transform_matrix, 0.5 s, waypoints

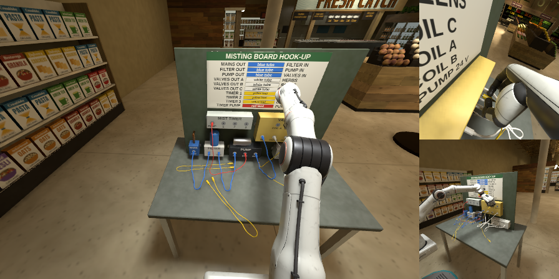R 819 -299 1098, 28 0 -96, 1 -100 0, 0, tips 25 52 154, 26 77 157, 9 65 88, -14 62 79, -32 60 72. Base. Camera 29 159 1584, 80 3 -59, 4 -100 0
matrix: 0.959 0.013 0.283 0.819 0.013 -1.000 0.001 -0.299 0.283 0.003 -0.959 1.098; gripper: 0.000; thumb: 0.025 0.052 0.154; index: 0.026 0.077 0.157; middle: 0.009 0.065 0.088; ring: -0.014 0.062 0.079; little: -0.032 0.060 0.072
base: 0.000 0.000 0.000

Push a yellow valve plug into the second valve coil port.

matrix: 0.959 0.014 0.284 0.821 0.014 -1.000 0.001 -0.299 0.284 0.003 -0.959 1.098; gripper: 0.001; thumb: 0.030 0.075 0.142; index: 0.031 0.057 0.143; middle: 0.009 0.064 0.089; ring: -0.015 0.062 0.079; little: -0.031 0.059 0.072
